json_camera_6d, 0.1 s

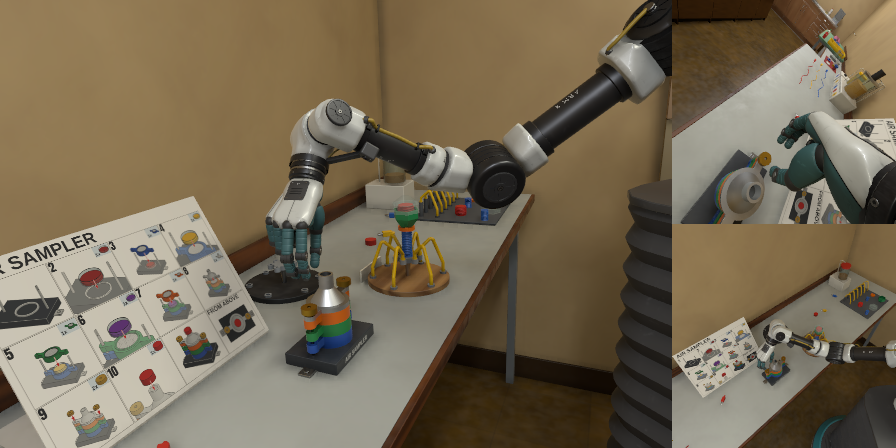R -45 67 797, 7 96 28, -37 28 -89, 36, tips 15 21 124, 24 72 125, 7 72 125, -10 40 66, -21 39 60. Base. Camera 461, -7 -96 -28
{"arm": {"position": [-0.045, 0.067, 0.797], "rotation": [0.927, 0.037, -0.373, -0.368, 0.283, -0.886], "gripper": 0.036, "thumb": [0.015, 0.021, 0.124], "index": [0.024, 0.072, 0.125], "middle": [0.007, 0.072, 0.125], "ring": [-0.010, 0.040, 0.066], "little": [-0.021, 0.039, 0.060]}, "base": [0.000, 0.000, 0.000]}

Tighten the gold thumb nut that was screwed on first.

{"arm": {"position": [-0.047, 0.076, 0.796], "rotation": [0.977, -0.014, -0.214, -0.201, 0.285, -0.937], "gripper": 0.036, "thumb": [0.015, 0.022, 0.124], "index": [0.024, 0.073, 0.125], "middle": [0.007, 0.072, 0.125], "ring": [-0.010, 0.040, 0.066], "little": [-0.021, 0.039, 0.060]}, "base": [0.000, 0.000, 0.000]}
